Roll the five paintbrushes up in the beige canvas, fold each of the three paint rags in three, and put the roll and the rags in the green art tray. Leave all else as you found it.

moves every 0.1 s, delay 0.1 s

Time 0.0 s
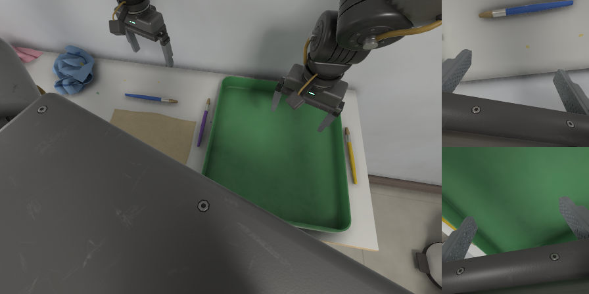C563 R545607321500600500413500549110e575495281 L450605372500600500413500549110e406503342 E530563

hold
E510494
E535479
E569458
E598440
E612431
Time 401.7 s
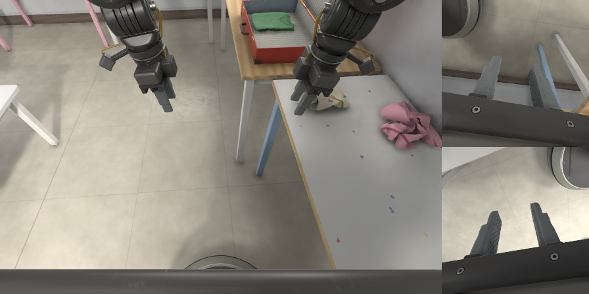C555 R546594345486599500499500400040e605510311 L466594346513599500501499600038e405512316 E500555

B536500500
B545500500
B554500499
B560500499
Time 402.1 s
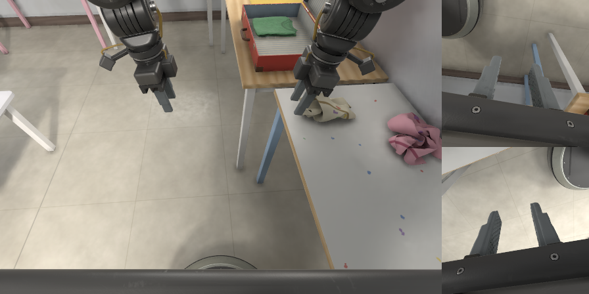C555 R546594345486599500499500400040e605510310 L466594346513599500501500600038e405511315 E500555

R500500501 B565500500
B569500500
B572500500
B574500500
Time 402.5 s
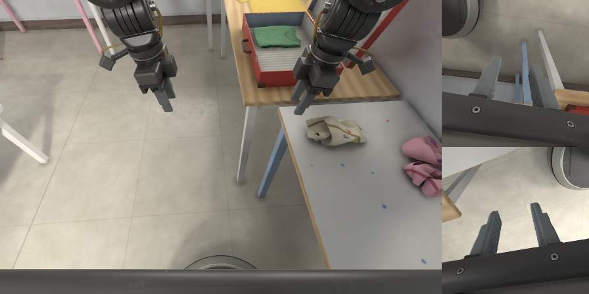C555 R546594345486599500499500400040e605510310 L466594346513599500501500600038e405511315 E500555

L500500500 B572500500
B570500500
B566500500
B560500500
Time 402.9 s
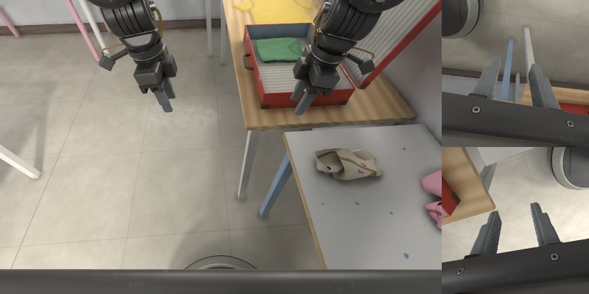C555 R546595345486599500499500400040e605509309 L466594346513599500501500600038e405511314 E500555

R500499499500501500500 B554500500
B547500500
B537500500
B528500499
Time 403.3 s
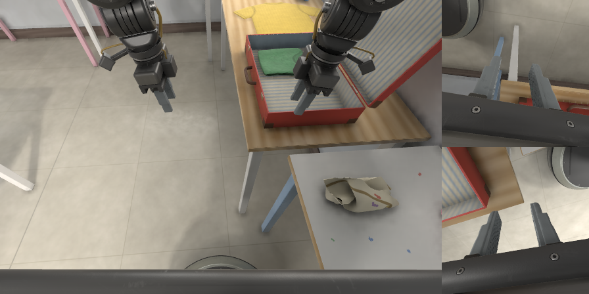C555 R546595345486599500498499400040e605509307 L466594346513599500501500600038e405511312 E500555

B518500500
B507500500
B501500497
B499500490
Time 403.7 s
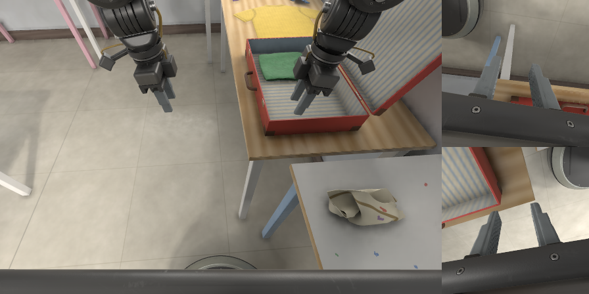C555 R546595345486599500498499400040e605510309 L466594346513599500501500600038e405511314 E500555

B500500482
B500500474
R502501501 L502501502 B500500467
B500500460
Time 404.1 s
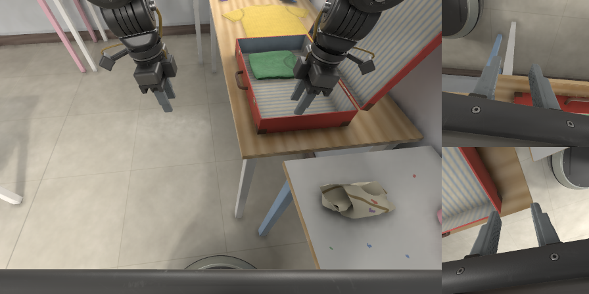C555 R546594345486599500498500400040e604509310 L466594346513599500501500600038e404511313 E500555

L501499499 B500500453
B500500447
B500500442
L501500500 B500500436
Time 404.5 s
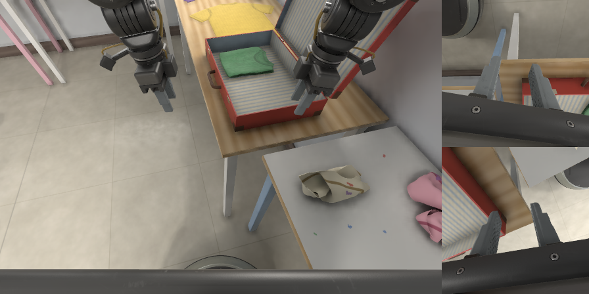C555 R547594345486599500498500400040e605510309 L466594346513599500501500600038e406511315 E500555

R501500499 B500500431
B500500425
B500500423
B500500419
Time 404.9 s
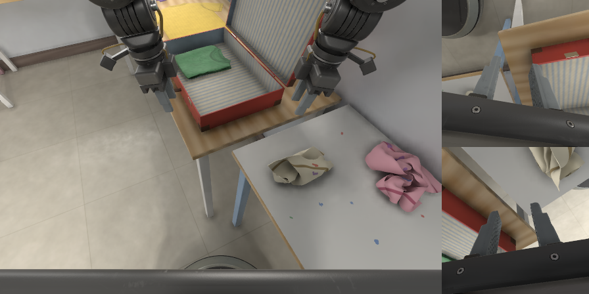C555 R547595345486599500498500400040e605510309 L467594346513599500501500600038e406511315 E500555

B500500416
L500500500 B500500413
B500500412
B500500411
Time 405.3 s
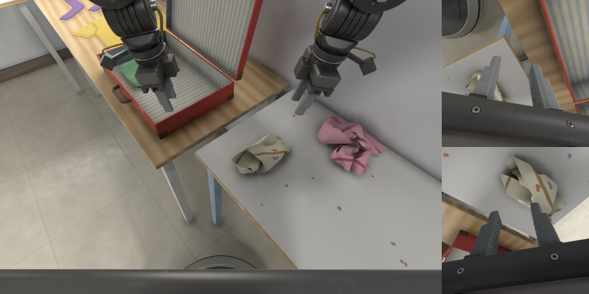C555 R547595345486599500498500400040e605510309 L467594346513599500501500600038e406511315 E500555

B500500412
L500499499 B500500411
B500500412
B500500413
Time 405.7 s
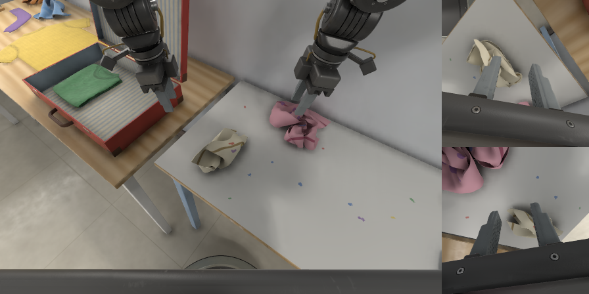C555 R547594345486599500498500400040e602510313 L467594346513599500501500600038e403511312 E500555

B500500418
B500500419
B500500424
B500500428
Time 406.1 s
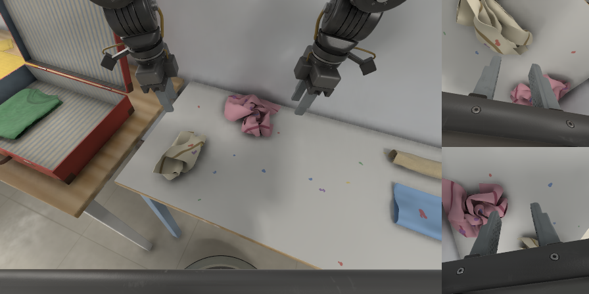C555 R547595345486599500498500400040e605510309 L467594346513599500501500600038e406511315 E500555

L499500500 B500500432
B500500437
B500500442
B500500449
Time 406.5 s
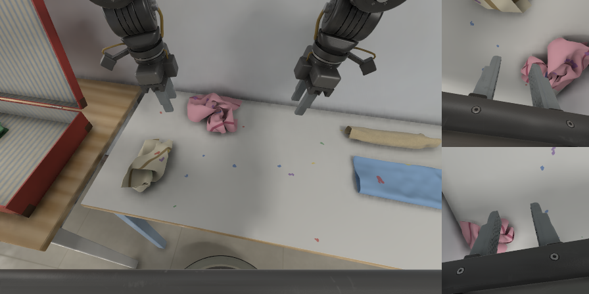C555 R547595345486599500498500400040e605510309 L467594346513599500501500600038e406511315 E500555

R499500500 L499500499 B500500456
B500500463
B500500470
L499500500 B500500477
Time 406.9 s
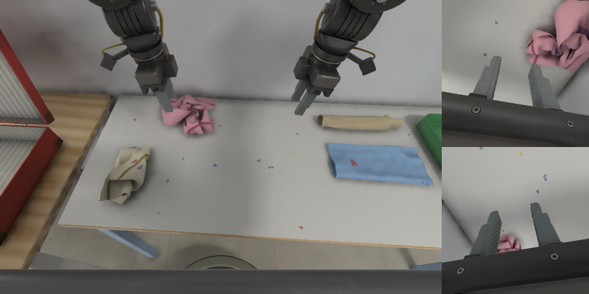C555 R547595345486599500498500400040e605510309 L467594346513599500501500600038e406511315 E500555

R499500500 B500500484
R498499500 L498500500 B500500491
hold
hold
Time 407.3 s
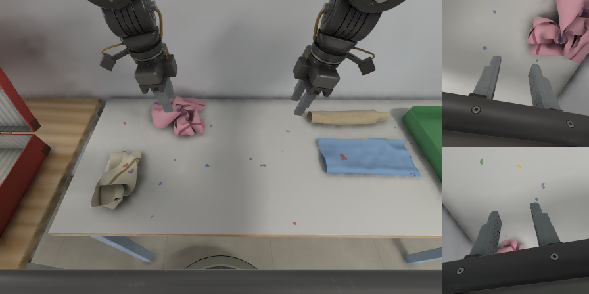C555 R546594345486599500498500400040e604510310 L466594346513599500501500600038e405511315 E500555

hold
hold
R499501501 L501502500
R489508505500500501500 L501512502500500501500
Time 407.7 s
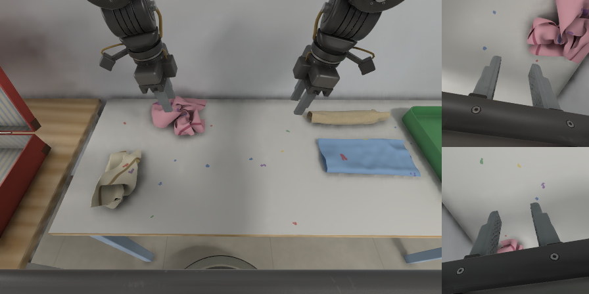C555 R546594345486599500498500400040e604510310 L466594346513599500501500600038e405512315 E500555

R478515510500499503500 L502524505500500503497
R472520513500499504500 L503532507500500504500
R471521514500499504500 L503534508500499504500
R472521513500500504500 L504533507500499504500
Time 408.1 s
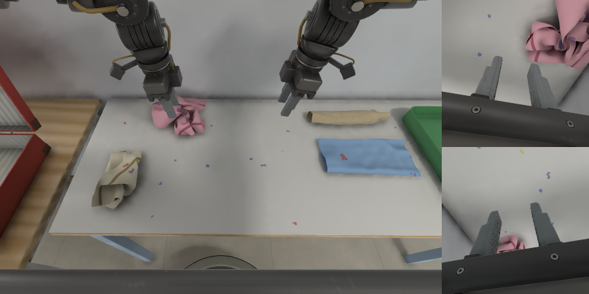C555 R537601349482598499499499400040e598515315 L467605348509600500501500600035e410518318 E500555

R471520513501500504500 L503532506500499504495
R472520513501499504500 L503532506500500504500
R472520514501499504500 L503532507501500504500e517517508
R472521514 L503533507501500504500e518516507
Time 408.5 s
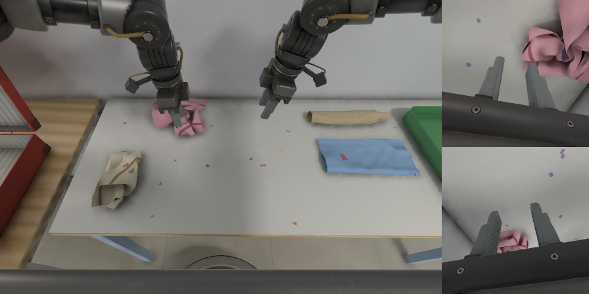C555 R526609354477597500500500400040e590523320 L468618351503600499501501600030e417525323 E500555

R473519513501500503500 L503531506501499504500
R482512507 L502520504
R492505503500500502500 L501508502500500501497
R499500500500500501500
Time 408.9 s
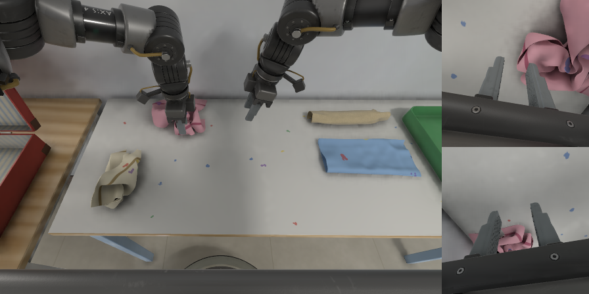C555 R518614358475597500500500400040e584527323 L469626353500600500500500600028e422530324 E500555

hold
hold
hold
hold
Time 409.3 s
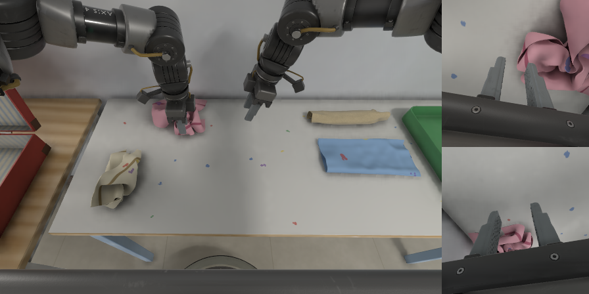C555 R518614358474597500500500400040e584527323 L469626353500600500500500600027e422530324 E500555

L500505499
L500511499
L500516500
L500516501
